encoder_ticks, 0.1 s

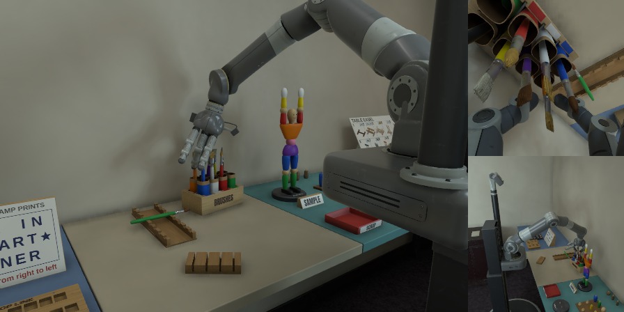R joints 13 51 36 83 -26 52 -145, 707 205 164, 8 33 -94, -87 49 10, 21, tips 0 -23 176, 30 123 158, 0 21 178, -30 123 158. Torso joints 746. Base. Camera -312 593 403, 87 -45 -20, -46 -89 0
2191,2626,2454,2993,1747,2637,398,21,0,-23,176,30,123,158,0,21,178,-30,123,158,746,0,0,2048

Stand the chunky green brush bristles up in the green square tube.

2191,2626,2454,2993,1747,2637,398,22,0,-23,176,30,125,156,0,22,178,-30,124,158,746,0,0,2048
